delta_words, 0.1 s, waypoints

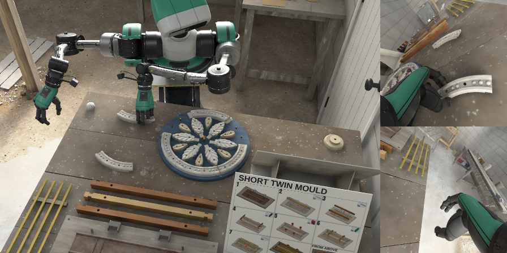R -543 1188 1146, 0 100 1, -59 1 -81, 46, tips 15 16 124, 24 77 125, 6 77 125, -9 40 66, -21 39 59. L -194 1291 1241, 0 100 0, 1 0 100, 30, tips 15 -23 124, 24 -68 125, 6 -67 125, -10 -40 64, -21 -39 58. Base. Camera 1309, 1 73 68, 100 -1 0

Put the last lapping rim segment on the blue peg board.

R right 38 down 4 near 22 tipaway 0 open 1t500500500m500500500r500500500l500500499 L up 16 near 1 tipaway 0 close 15t503466487i498519495m499515494r500500497l501500497
